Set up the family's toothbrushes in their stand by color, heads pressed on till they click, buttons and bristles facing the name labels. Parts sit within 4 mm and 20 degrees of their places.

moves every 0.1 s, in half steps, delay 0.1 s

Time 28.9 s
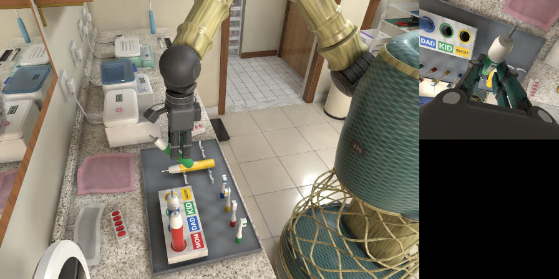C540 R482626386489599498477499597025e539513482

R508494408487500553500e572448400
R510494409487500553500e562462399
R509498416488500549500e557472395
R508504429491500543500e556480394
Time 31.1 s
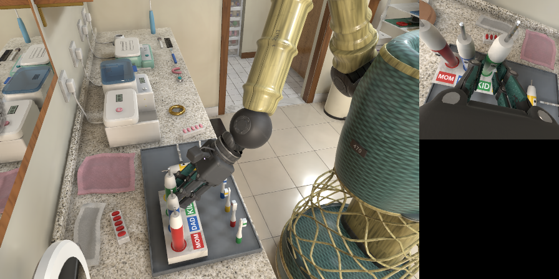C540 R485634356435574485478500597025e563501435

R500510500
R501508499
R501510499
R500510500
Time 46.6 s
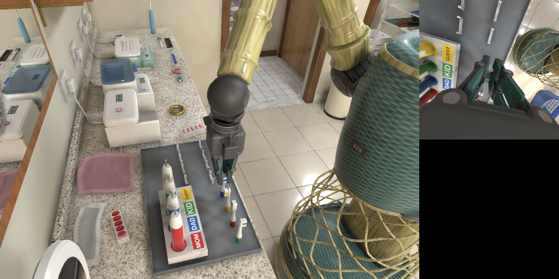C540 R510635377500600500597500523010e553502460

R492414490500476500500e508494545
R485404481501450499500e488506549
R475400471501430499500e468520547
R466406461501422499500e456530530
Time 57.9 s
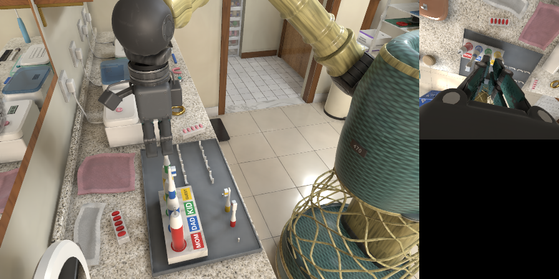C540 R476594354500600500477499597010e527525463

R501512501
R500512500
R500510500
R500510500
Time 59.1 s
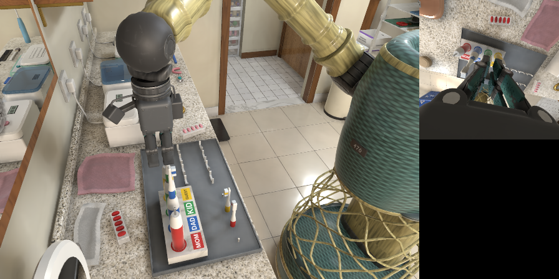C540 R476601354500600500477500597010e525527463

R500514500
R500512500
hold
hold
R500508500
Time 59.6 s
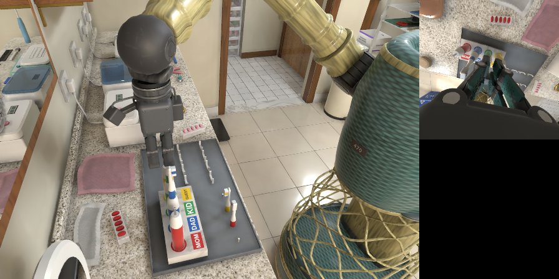C540 R477602354500600500477500597010e525527464

R500504500500500500516
R500502500
hold
hold
hold
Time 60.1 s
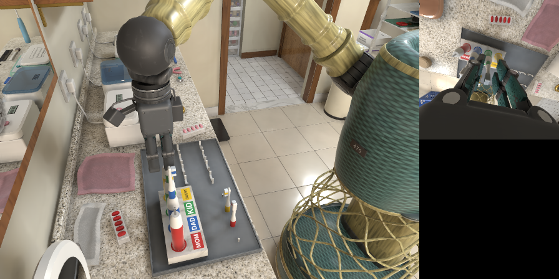C540 R476602354500600500477500597026e525527464

hold
hold
R500480500
R503458500
R519436503e519480506
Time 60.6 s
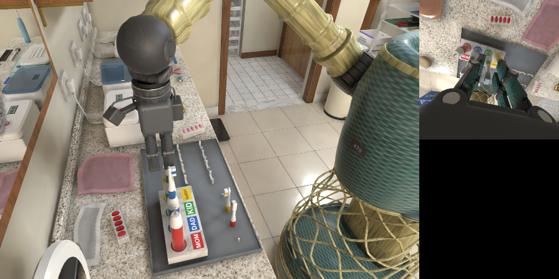C540 R476601354500600500477500597026e525527464

R540434507e525472517
R576462515e531466534
R604506522e529468545
R597556521e516482539
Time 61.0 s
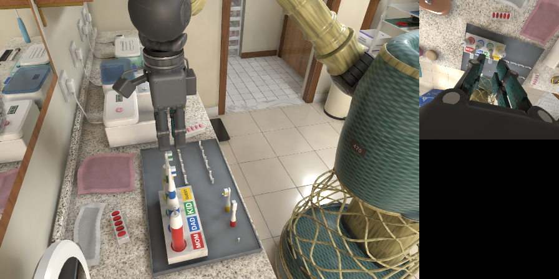C540 R485589356500600500477500597026e531521468

R574594516e501498523
R556616513e489512512
R550618510e485518502
R543602509e484516497
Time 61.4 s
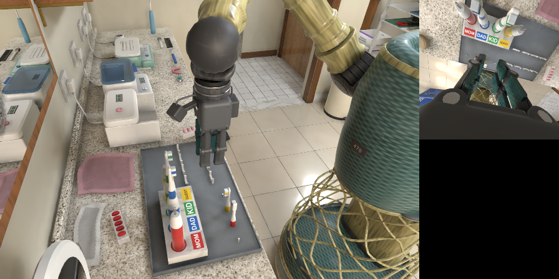C540 R503607360500600500477500597026e532519473

R536584508e487514494
R521560503e490510493
R510538501e490510493
R501518501
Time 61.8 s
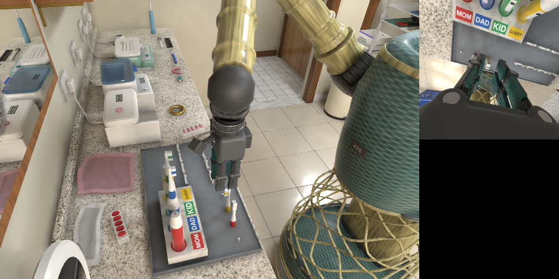C540 R511626362500600500477500597026e529522472

R500506500
hold
hold
hold
R501512501
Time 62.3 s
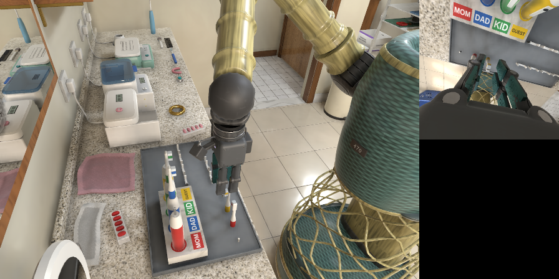C540 R511628362500600500477500597026e528523471

R501526501499502501500
R503536500
R503536500500500500500e488514492
R500530500
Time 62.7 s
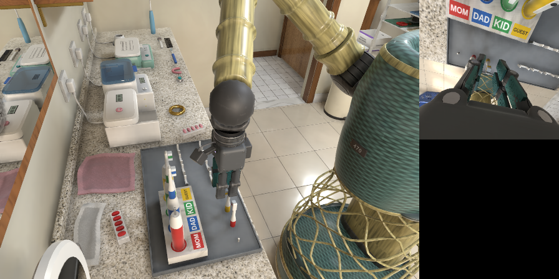C540 R511633362500600500478500597026e528524470

R500522500
R501510499
hold
R500500500
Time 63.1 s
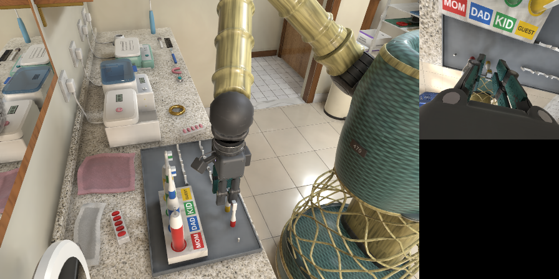C540 R511638362500600500477500597026e526526469

R500500500500500500474
hold
hold
hold
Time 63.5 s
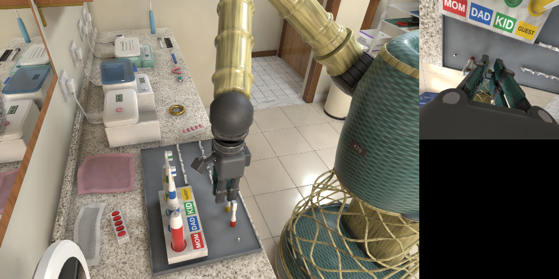C540 R511638362500600500477500597010e526526469

hold
hold
R500482500
R500460500500498500500
R499438501500486500500e508492524
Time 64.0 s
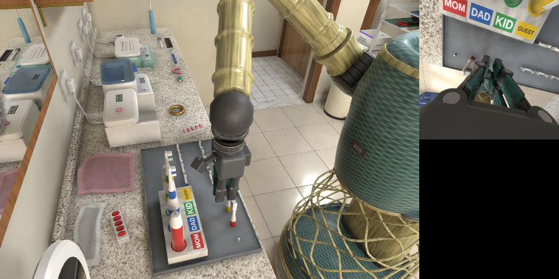C540 R511637362500600500477500597010e527525469

R496428502500468500500e502500531
R490432502500446500500e490512532
R489442501501430499500e482522529
R489450501501422499500e478526524
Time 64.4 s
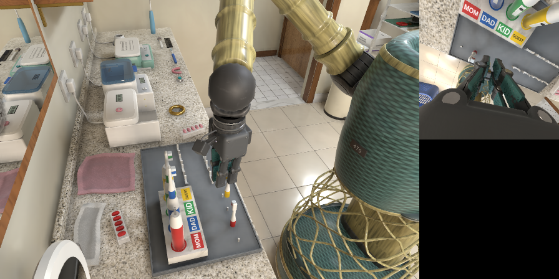C540 R510622362500600500455500589010e527525475

R487452502501420499500e480528522
R485450502500420500500e480528519
R485454502501420501500e480528517
R483456504501420501500e481528515
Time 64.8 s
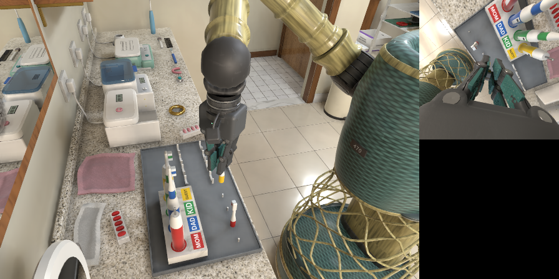C540 R507611363500600500412500548010e523531481

R482460505501420499500e481528512
R478462507501420499500e482528511
R475466507501420499500e482528508
R475468507501420501500e482528508
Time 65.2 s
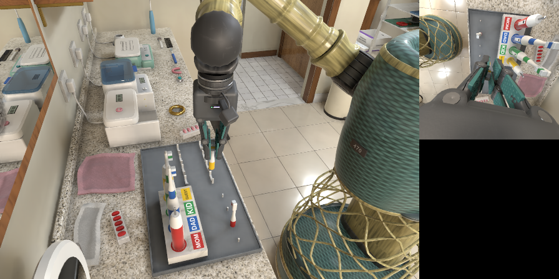C540 R503602364500600500401500489010e518537484

R472470507501420501500e483528506
R471472508500420500500e483528506
R469474510501420499500e483528504
R467474510503418500500e485526502
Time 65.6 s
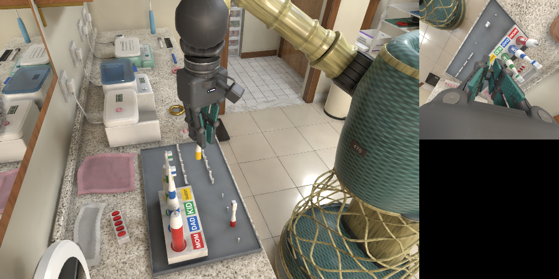C540 R497595366500600500424500434010e515543485

R468476509501418501500e484526499
R465478506500420500500e486524498
R462484503500424500500e485524492
R462494498500432500500e487524488
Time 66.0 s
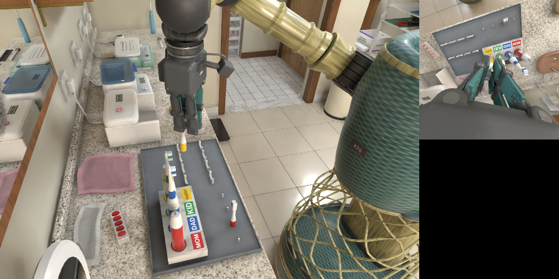C540 R489590368500600500476500403010e511549485

R463504493500444500500e487524485
R473512494501460501500e488520489
R486514498501476501500
R496512499500488500500
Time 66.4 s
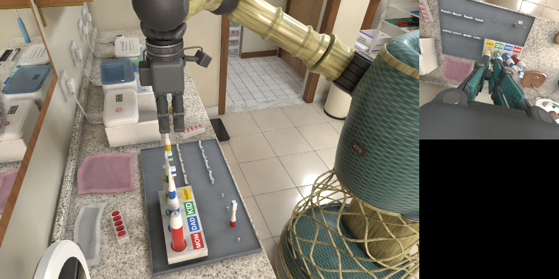C540 R481590367500600500518500402010e508554483

R499508499
R500506500
hold
hold
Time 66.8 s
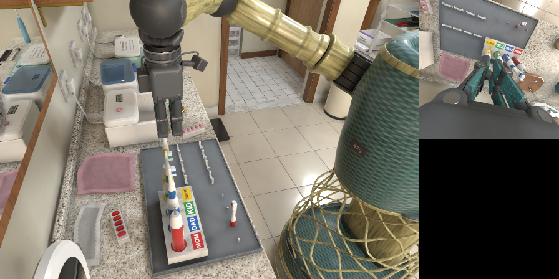C540 R480592367500600500523500403010e508555483

hold
R500502500
R499506501
R497510500
R497510500
